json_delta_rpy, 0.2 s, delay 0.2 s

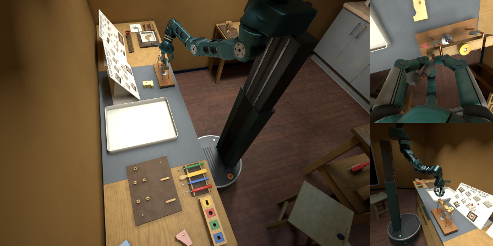R 325 -505 1022, 7 -10 -99, -70 -72 2, 14, tips 0 -14 152, 14 8 152, -14 8 152. Base. Camera 566 597 1863, -21 -54 -82, -96 29 6

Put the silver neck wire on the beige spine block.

{"arm": {"position": {"x": 0.1, "y": -0.1, "z": -3.4}, "grip": 0.00}}
